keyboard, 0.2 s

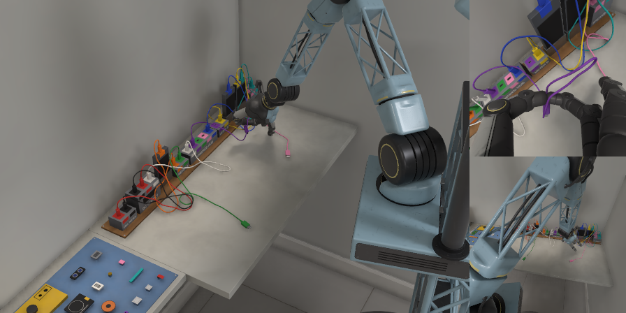R 16 1367 1965, -44 78 44, 89 32 32, 0, tips 0 -12 159, 30 102 173, 0 7 161, -30 101 173. Base. Camera 2290, -1 61 79, 100 2 0

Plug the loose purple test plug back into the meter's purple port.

> a5 r5 s1 i10 q4 j4 thumb 0 1 -1 index 0 -1 0 middle 0 -1 -2
